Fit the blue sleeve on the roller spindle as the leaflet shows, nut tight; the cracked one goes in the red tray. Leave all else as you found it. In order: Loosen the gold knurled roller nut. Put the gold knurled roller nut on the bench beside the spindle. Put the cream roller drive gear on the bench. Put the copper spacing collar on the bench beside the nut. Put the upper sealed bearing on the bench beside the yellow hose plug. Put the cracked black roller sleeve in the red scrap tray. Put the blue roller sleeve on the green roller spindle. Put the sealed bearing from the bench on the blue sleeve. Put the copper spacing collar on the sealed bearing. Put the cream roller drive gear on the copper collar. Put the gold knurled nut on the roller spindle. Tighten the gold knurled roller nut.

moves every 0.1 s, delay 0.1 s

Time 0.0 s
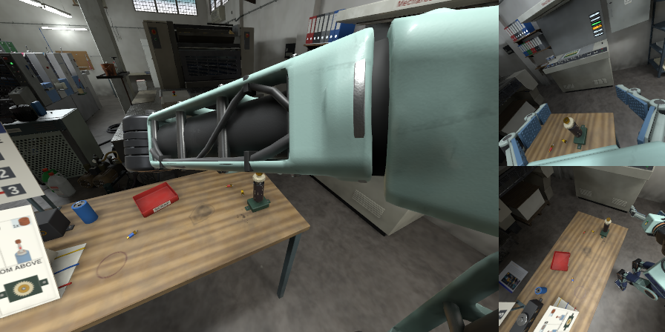C534 R514548346567536565565512425138e538502253

hold
R500498500
R500492500e500492500
R500484500e500483500
R500478500e500479500
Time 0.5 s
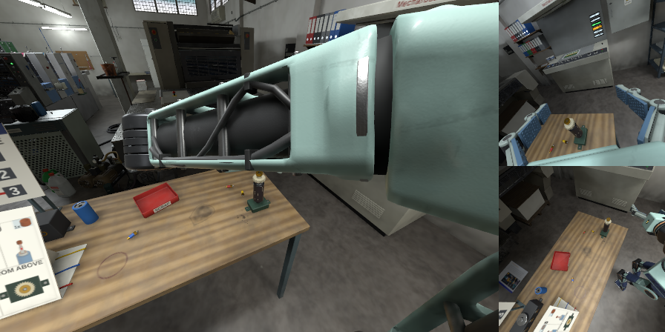C534 R514548346567536565565512425138e539504253

R500474500e501479500
R500476500e501479500
R500479500e500479500
R500480500e500479500
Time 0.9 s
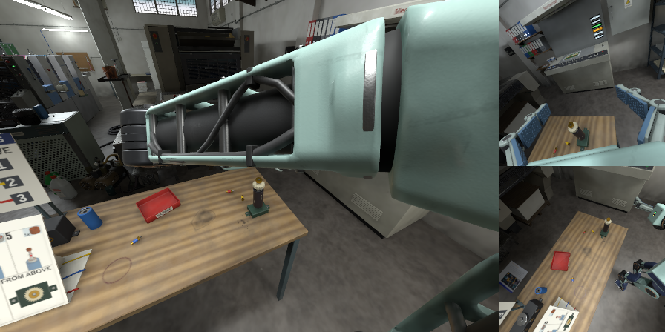C534 R514546346567536565565513425138e539504253

R500480500e500479500
R500479500e500479500
R500480500e500480500
R500484500e499480500
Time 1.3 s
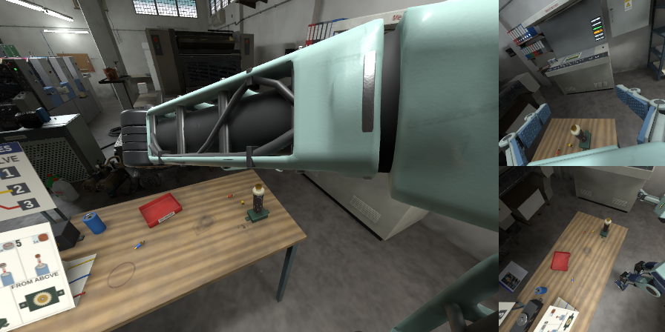C534 R514546346567536565565512425138e539504253

R500491500e498485500
hold
hold
hold
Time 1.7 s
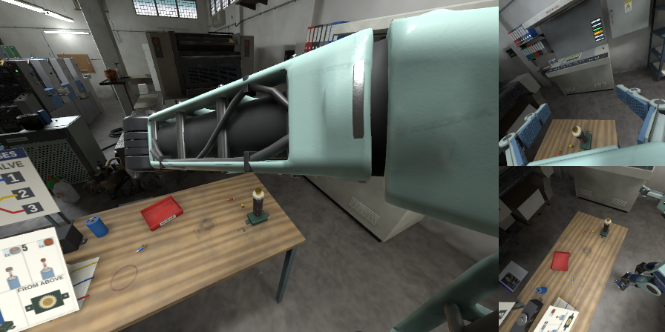C534 R514548346567536565565512425138e538502253

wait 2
B500501501
B500505505
B501509511
B502514516
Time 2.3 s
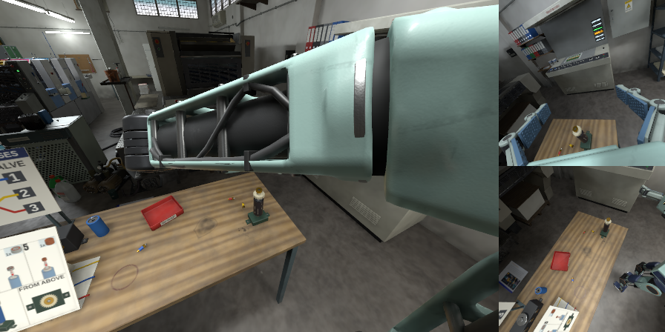C534 R514548346567536565565513425138e538502253

B502518520
B502522525
B502525529
B502529533
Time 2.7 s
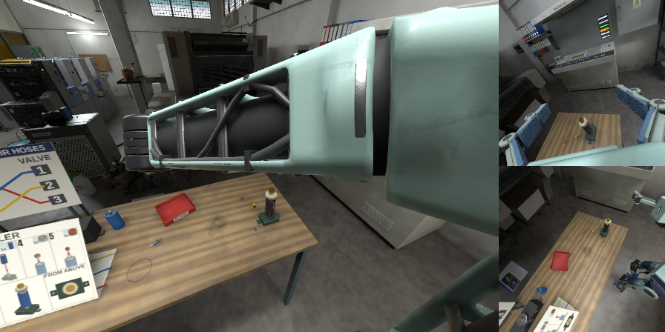C534 R514548346567536565565513425138e538502253

B502532536
B502533538
B503535540
B503536542
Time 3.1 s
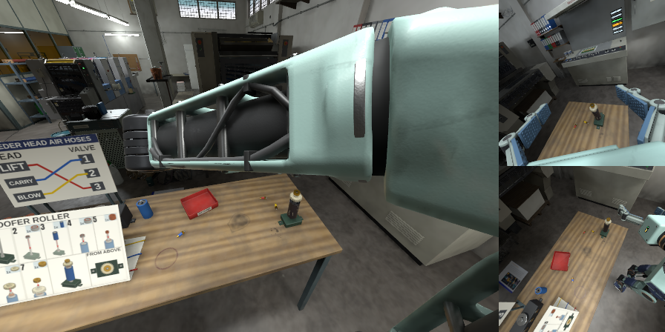C534 R514548346567536565565512425138e538502253

B503537543
B502538543
B502537541
B503536541
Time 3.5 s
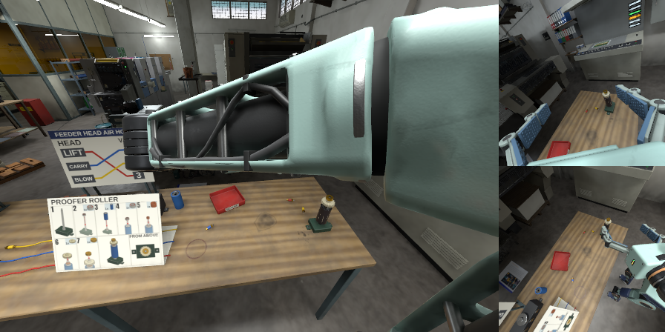C534 R514548346567536565565512425138e538502253

B503534539
B502531536
B502529533
B502526530
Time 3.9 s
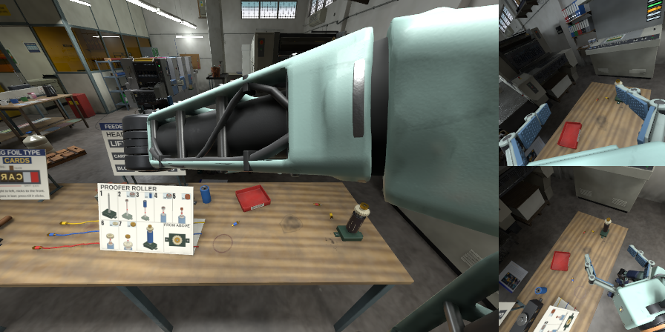C534 R514548346567536565565512425138e539502253

B502522526
B502518521
B502515517
B501510512
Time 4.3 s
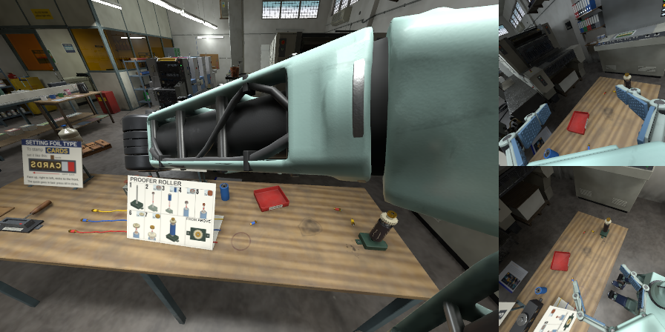C534 R514548346567536565565512425138e538502253

B500505506
hold
hold
hold
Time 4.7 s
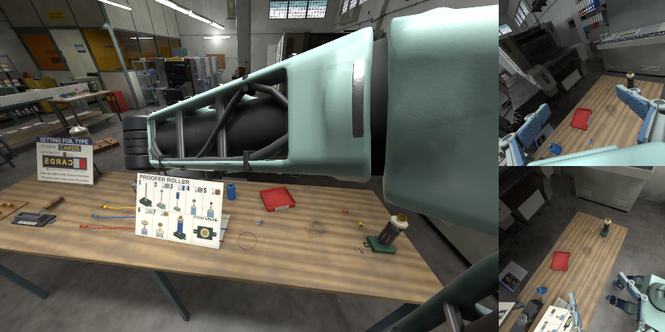C534 R514548346567536565565512425138e538502253

hold
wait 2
R501501501501501501500
R502502502502502503500
R503503503502504506500
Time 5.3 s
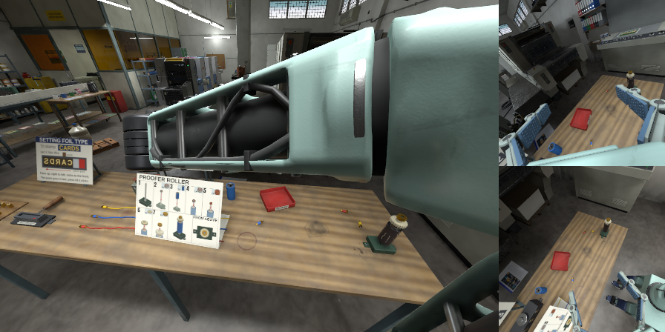C534 R514548346567536565565513425138e538502253

R504503505504505508500
R505504507505507510500
R506506508506509512500
R507507509508511515500
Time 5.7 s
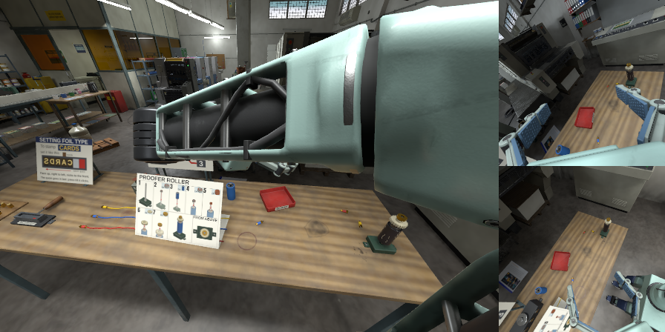C534 R516550348568540562557525421138e537502253

R509508510510513517500
R510508512511514518500
R511509514513516520500
R511509516514518522500
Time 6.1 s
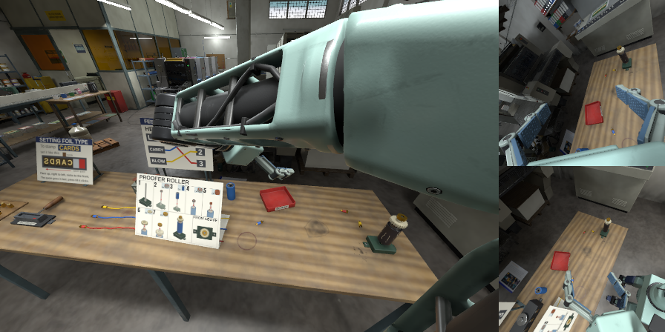C534 R520553352568548555532548418138e535502255

R513509517516520523500
R515509519518523524500
R516508520519525525500
R518507522520527526500
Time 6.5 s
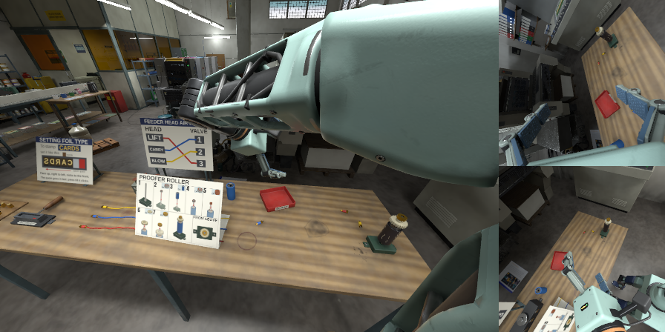C534 R526557360566559547486571431138e532503257

R522507523520528525500
R528509521518530521500e495502514
R534510519517532519500
R543513520518537520500
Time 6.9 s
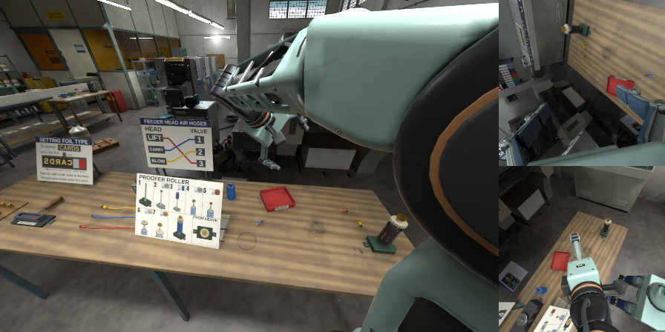C534 R535560369561568540440573467138e528503261

R544516518514535517500e497505526
R542518511511532514500e501506527
R544520506509531512500e504507527
R546522505509532511500e507508528
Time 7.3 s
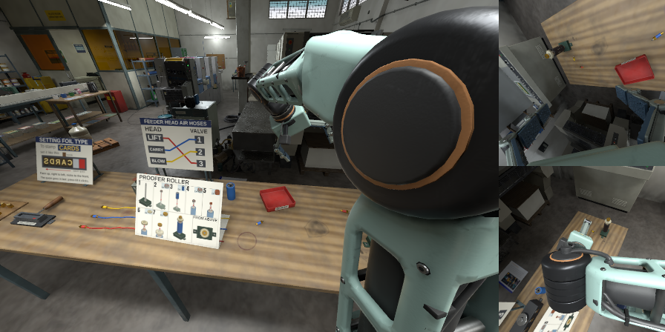C534 R554567376559577523420555522138e527506273

R547523504509533511500e511508528
R547523502509532511500e515509527
R549524500509533510500e519510525
R550525498509533510500e523511524
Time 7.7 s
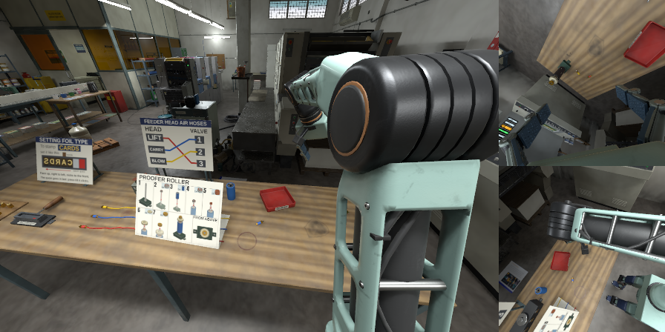C534 R574577377552585506435536567138e531510286

R549524496509532510500e526511521
R549524494509532509500e529511518
R549523492509532508500e530512515
R547523490508531508500e531512512
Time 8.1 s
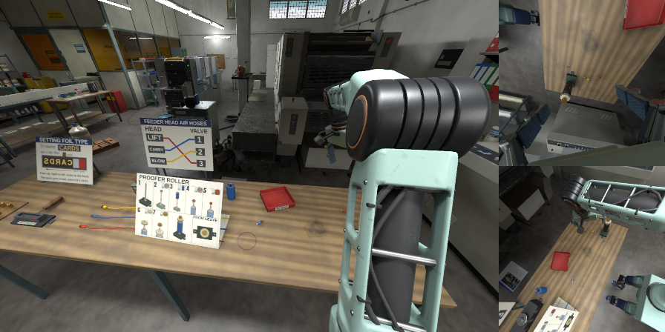C534 R596588375539592494473518595138e543515296

R545522488507529508500e532512509
R544521487507528507500e532511506
R543519486507528506500e532511502
R540517486507526506500e531511500
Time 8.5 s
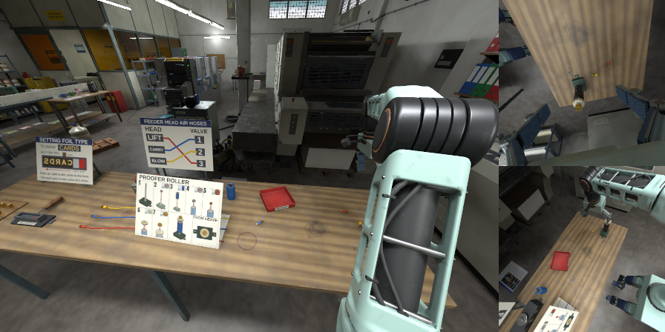C534 R616598370524597490518506598138e557521300

R537516485507524506500e529511498
R534516484506523506500e527510496
R531514484505521505500e525509495
R529512485504519504500e523509495
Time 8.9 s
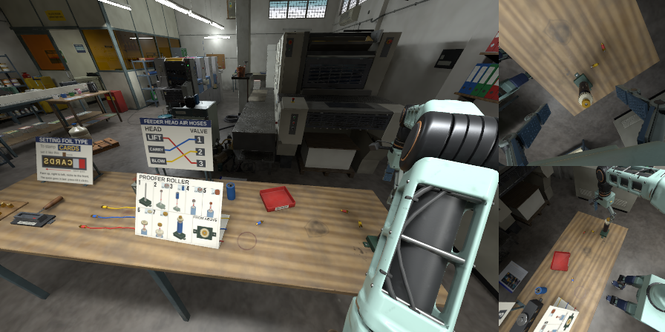C534 R633606363511599493554500584138e570526300

R525510486504517504500e520508494
R522509488504514504500e517507494
R518507489503512503500e514505494
R514506491502510502500e511504494
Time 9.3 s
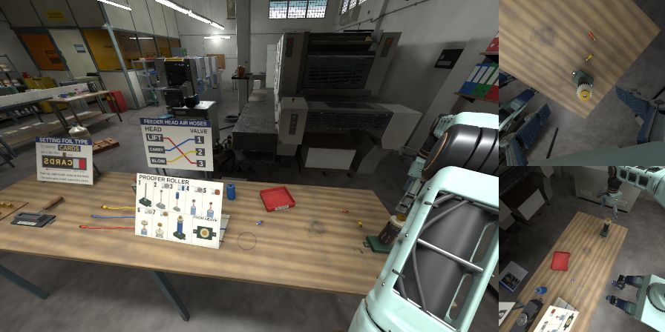C534 R644611357503600497574500568138e580530298

R511504493502508501500
R507503495501505501500
R504501497
hold
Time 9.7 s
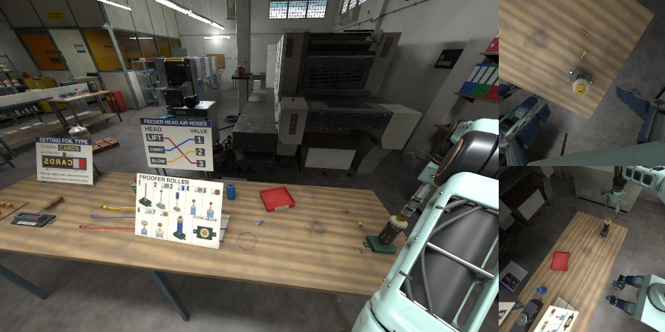C534 R649613353500600500582500558138e584531296

hold
R499504500500500500478
R499508500500500500460
R498510500500500500460
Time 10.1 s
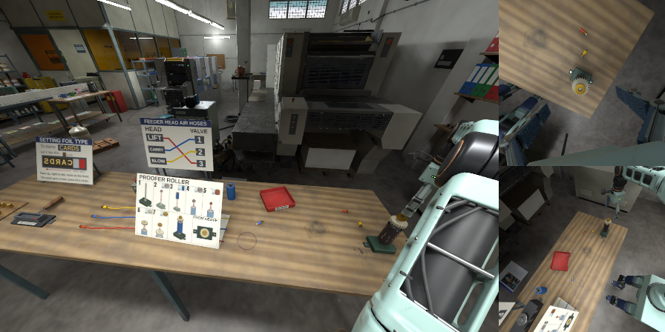C534 R649613353500600500582500558138e584531296

R498510501500500499460
R498510500500500499460
R499511500500500500460
R499512499500500500460
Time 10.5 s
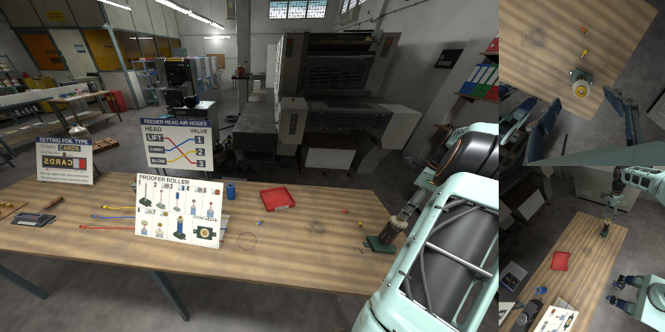C534 R648618353501600500582500558089e583531296

R499514500500500500469
R499513500
R500513500
R500508500500502500500
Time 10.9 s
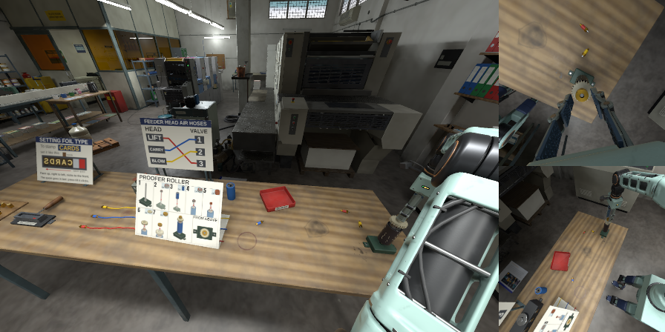C534 R648623353500600499582500558043e584532297

R500503500500503500500
hold
hold
R500500500500500500460
